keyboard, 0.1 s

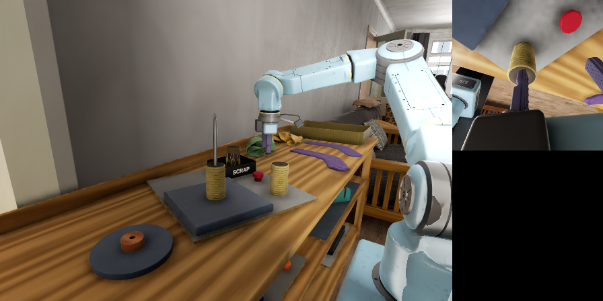R 136 205 773, 0 100 0, -1 0 100, 72. Camera 361, 0 26 96, 100 0 0

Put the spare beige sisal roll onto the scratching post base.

> d10 r1 s14 e2
